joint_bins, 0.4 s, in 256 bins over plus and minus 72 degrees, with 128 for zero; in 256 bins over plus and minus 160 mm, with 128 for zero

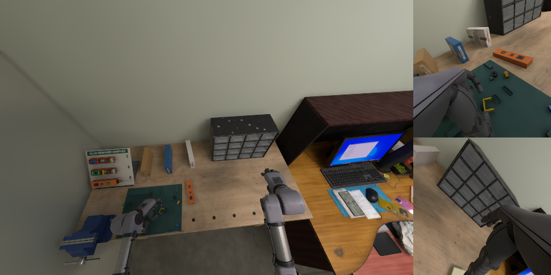R joints -6 6 121 -7 -73 0, 446 -337 1108, 9 -22 -97, 100 -2 9, 96, tips 15 -12 123, 26 105 124, 5 106 125, -16 106 122, -40 102 103. L joints -5 11 90 38 -57 -16, 419 254 913, -12 -30 -95, -97 23 6, 24, tips 15 -20 109, 23 -73 110, 5 -44 73, -11 -40 65, -27 -38 59. Torso joints 698. Base. Camera 235 -7 1804, 61 -6 -79, -9 -100 0

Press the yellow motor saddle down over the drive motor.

128 128 128 128 128 128 255 128 128 128 128 128 128 128 128 128 128 128 128 128 128 128 131 128 123 131 128 124 64 128 128 128 128 128 128 128 128 128 128 128 128 128 128 128 128 128 128 128
